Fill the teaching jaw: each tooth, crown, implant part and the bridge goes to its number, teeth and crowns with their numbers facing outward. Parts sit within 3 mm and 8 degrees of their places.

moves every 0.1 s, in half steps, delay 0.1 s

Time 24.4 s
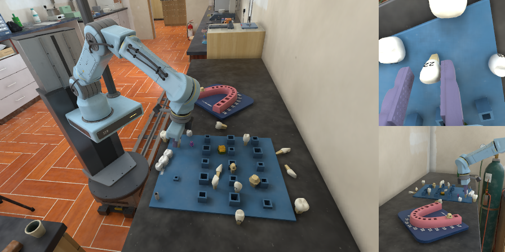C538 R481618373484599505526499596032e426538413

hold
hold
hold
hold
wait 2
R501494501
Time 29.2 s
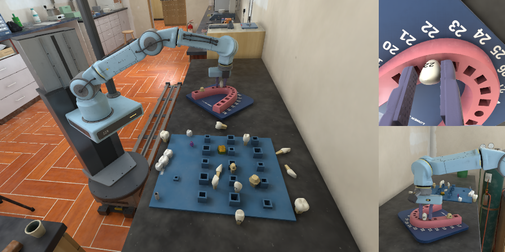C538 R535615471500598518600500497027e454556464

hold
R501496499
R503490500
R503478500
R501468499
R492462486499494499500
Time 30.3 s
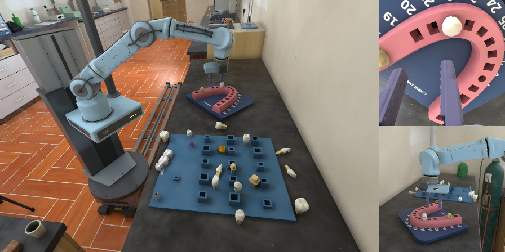C538 R527605460500599516599498512041e447544459

R424502410494464497500
R424502407494464497500
R425502408494464497500
R426502413494464497500
R426502410494464497500
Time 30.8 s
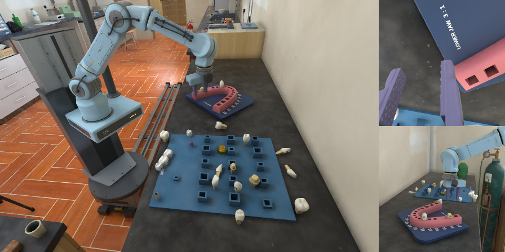C538 R507606435500599511589495545041e432528447

R425502408494464497500
R426504410493466498500
R426506413493466498500
R426508413494464500500
R426510410494464500500
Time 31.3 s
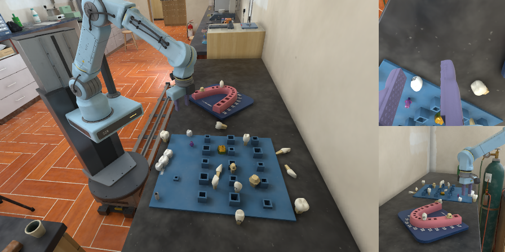C538 R486607411500600505569496573041e419520436

R428512411494466500500
R435512421496468499500
R453508443497476500500
R468506461497486500500
R486504483497494500500
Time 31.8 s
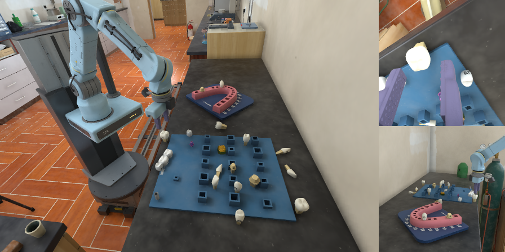C538 R468610389500600501544499590041e409518427

hold
R500500500
hold
R501500499
R513508496
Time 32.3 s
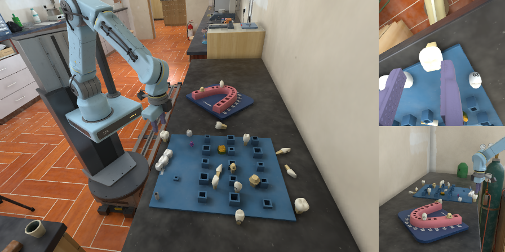C538 R466610387500600500541500591041e408518426

R520516492
R514518495
R504518499500498500500
R500522500
R500526500
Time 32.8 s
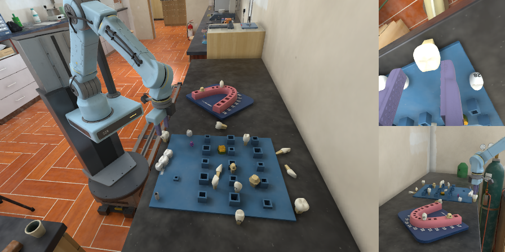C538 R469614386500600500541500591041e412520424

R500524500
R499522499
R497516497
R497508494
hold
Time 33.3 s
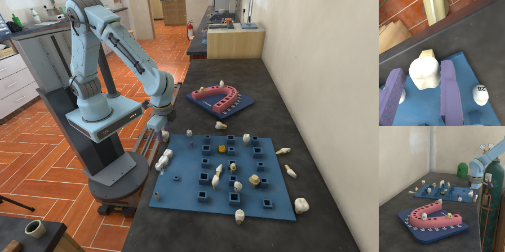C538 R469620385500600500540500592041e414522422

hold
R500500500500500500460
hold
hold
hold
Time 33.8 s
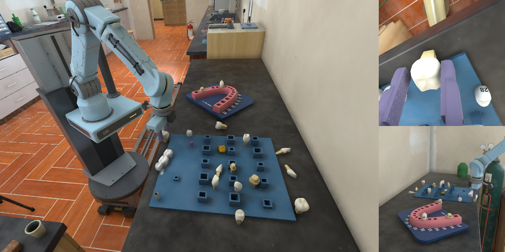C538 R468621385500600500540500592030e414523422

hold
hold
R500494500
R501488501
R504480504500498500500
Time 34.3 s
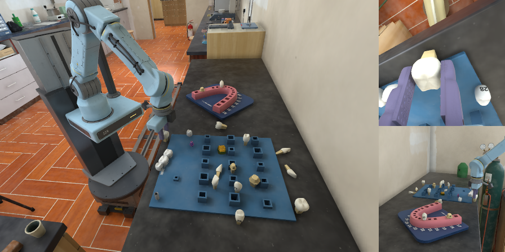C538 R468620385500600500540500591028e414522422

R513474510500492500500
R529474524500482500500
R549476542500470500500
R566478556500460500500
R578478566500452500500
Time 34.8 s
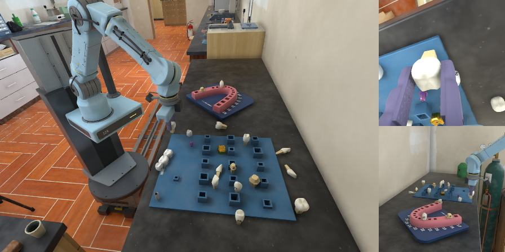C538 R477613392500600500524500597028e414521425

R585480573500446500500
R589478578500444500500
R588482576500444500500
R589484578500444500500
R594488579500444500500
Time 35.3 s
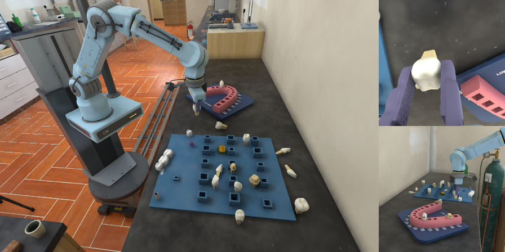C538 R500607412500600500472500596028e425527430

R589492578500444497500
R585498573500446497500
R575502566500452500500
R557506548500466500500
R535506530500478500500
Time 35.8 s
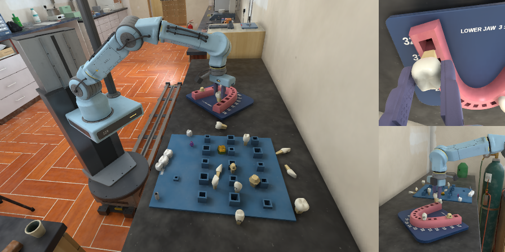C538 R523606432500600500430500571028e442542438

R514502512501490499500
R504502504
hold
hold
R501504499500502500500
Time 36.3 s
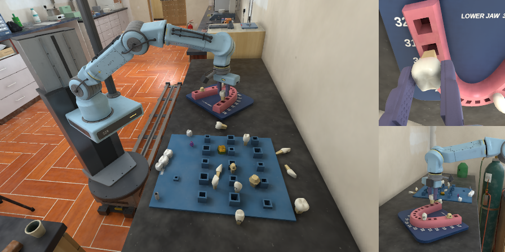C538 R526607435501600500425500566028e446546440

R501510499499504501500
R503514500
R501514501
R500516500
R499520499
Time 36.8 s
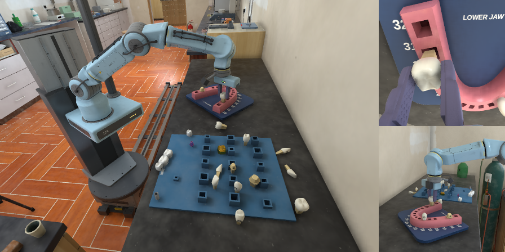C538 R527610435500600499426500567028e447547440

R500522500
R500520500
R500514500
R500508500
R500504500
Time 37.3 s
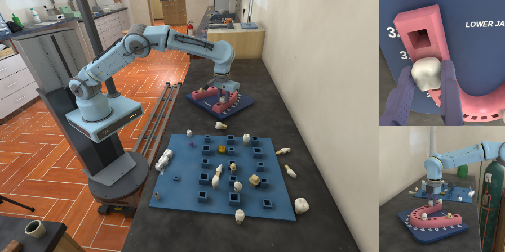C538 R527615434500600499426500568028e447549439

hold
hold
R500502500500500500510
R500502500500500500508
hold
hold
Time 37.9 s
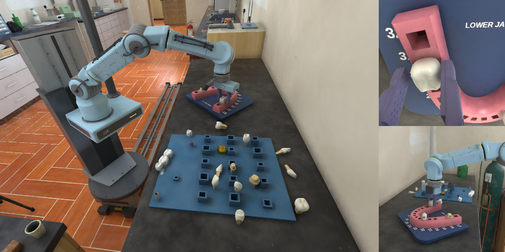C538 R527615434500600500426500568036e447549439

R500498500
R499494501
R497484503
R497472503
R497466489497498500500
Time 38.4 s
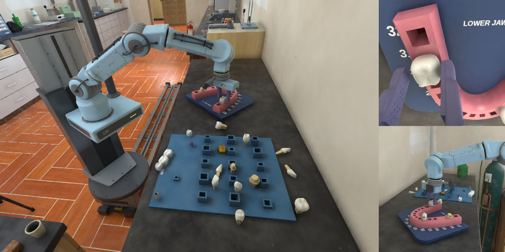C538 R526613435500600500426500568036e447548439

R498468466492492500500
R497476439483486500487
R496488412476480501500
R495496388470474504500
R495500380469474505500
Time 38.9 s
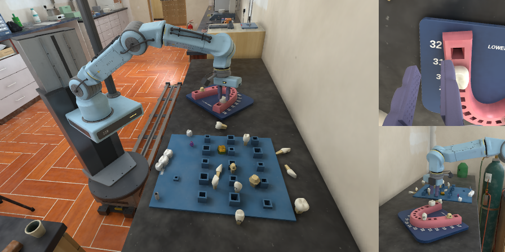C538 R525606419500599485418509557023e445546438

R493500378467474507500
R493500375466472508500
R493500375466472511500
R493500378464472512500
R495502380464474515500
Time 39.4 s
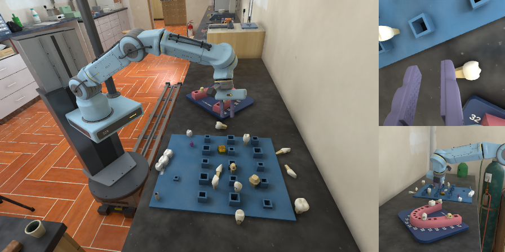C538 R523606385500589455406515530023e446550431

R493504378464474515500
R495508380464476518500
R493510384464476518500
R497514405470480515500
R497508436479488512500
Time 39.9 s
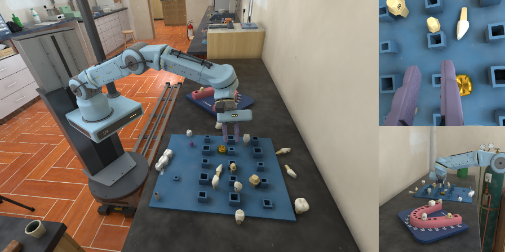C538 R521608353501571429400505503023e448560423

R498506463486494508500
R500502486
hold
hold
hold
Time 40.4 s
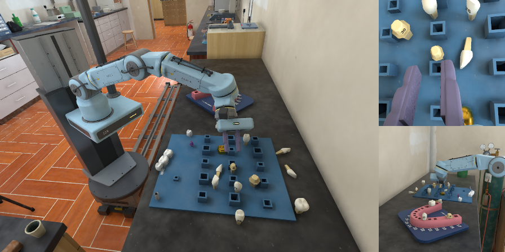C538 R521609346500564423400500499023e449565421

R500506494500492500500e487488487
R497514489501484501500e482478481
R497516483
R502518482
R503520480
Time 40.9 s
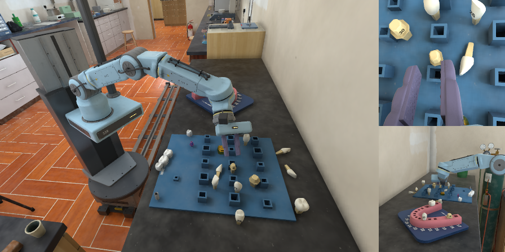C538 R521612343505565424400499492023e447563418

R502516479
R502516482
R503516483
R504510487
R506506494
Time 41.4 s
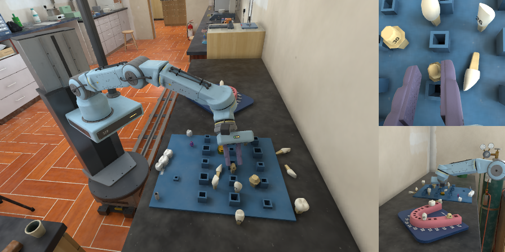C538 R522616338505565424400499492023e448571415

R504504499
hold
hold
R500498500501500499477
hold
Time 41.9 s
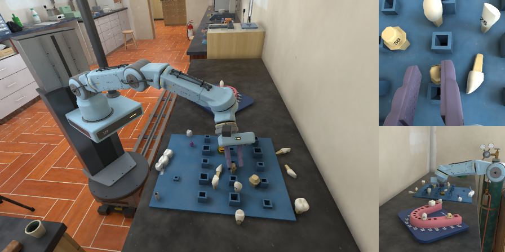C538 R522617337506565424400499492023e449573414

R499500499
hold
hold
hold
R500496500
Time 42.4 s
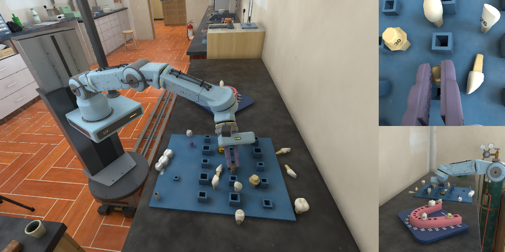C538 R522617337506565424400500492011e448573414

R500488500
R501474501
R500462506501502499500
R500460523510510490500
R499468542519522482500
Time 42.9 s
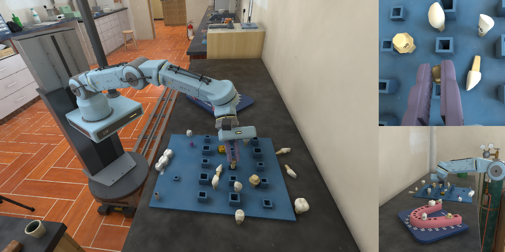C538 R522610338505566425400502494011e448571415

R500480566527534474500
R502490585534546469500
R499494593539552471500
R500496600540556472500
R496494602536558476500
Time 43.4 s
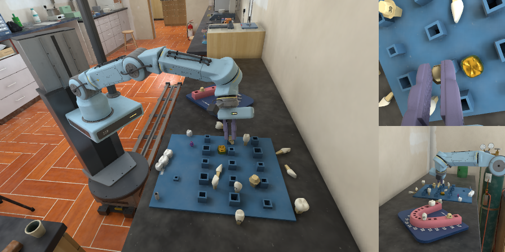C538 R523606360500585447410523536011e448565420

R498494605536560482500
R498494610536564485500
R497496609536564488500
R497494609534564495500
R497492609533566499500
